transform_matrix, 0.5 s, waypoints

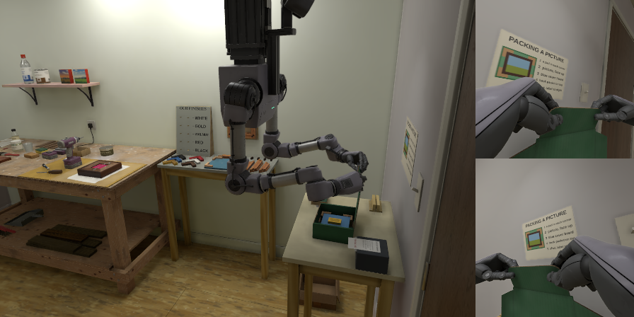R 474 -64 278, 26 87 -43, 82 3 56, 0, tips 17 45 124, 21 59 126, 5 54 126, -12 41 57, -27 39 52. L 475 71 278, 26 -87 -43, -83 3 -56, 0, tips 18 -43 123, 21 -57 127, 5 -52 126, -12 -42 57, -27 -39 52. Base. Camera 524 -1380 811, -38 87 -32, 92 39 -4
right matrix: -0.504 0.825 0.257 0.474 0.498 0.034 0.867 -0.064 0.706 0.564 -0.428 0.278; gripper: 0.000; thumb: 0.017 0.045 0.124; index: 0.021 0.059 0.126; middle: 0.005 0.054 0.126; ring: -0.012 0.041 0.057; little: -0.027 0.039 0.052
left matrix: -0.503 -0.825 0.258 0.475 -0.497 0.032 -0.867 0.071 0.708 -0.564 -0.426 0.278; gripper: 0.000; thumb: 0.018 -0.043 0.123; index: 0.021 -0.057 0.127; middle: 0.005 -0.052 0.126; ring: -0.012 -0.042 0.057; little: -0.027 -0.039 0.052
base: 0.000 0.000 0.000

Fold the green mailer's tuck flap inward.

right matrix: -0.728 0.562 0.394 0.462 0.497 0.036 0.867 -0.063 0.473 0.827 -0.305 0.252; thumb: 0.016 0.058 0.118; index: 0.020 0.045 0.121; middle: 0.005 0.044 0.120; ring: -0.012 0.043 0.055; little: -0.027 0.040 0.051
left matrix: -0.727 -0.563 0.393 0.462 -0.498 0.037 -0.867 0.070 0.473 -0.825 -0.307 0.252; thumb: 0.016 -0.054 0.119; index: 0.020 -0.043 0.121; middle: 0.005 -0.043 0.121; ring: -0.012 -0.043 0.056; little: -0.027 -0.040 0.051
